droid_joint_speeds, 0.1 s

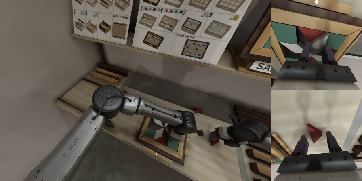R joints 60 84 -76 117 80 -77 51, 385 -449 55, 0 0 -100, -28 -96 0, 56. L joints 92 -13 -107 85 93 -72 -13, 390 -191 65, 0 0 -100, -94 34 0, 37. Torso joints 354. Base. Head 5 51. Camera 236 7 618, 63 6 -78, 9 -100 0

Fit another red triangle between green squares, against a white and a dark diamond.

[-0.03, -0.03, -0.02, -0.03, -0.03, 0.04, 0.00, 0.40, -0.03, 0.00, -0.02, -0.02, -0.02, 0.02, 0.00, 0.70, 0.000, 0.000, 0.000, 0.00, 0.00, 0.00]
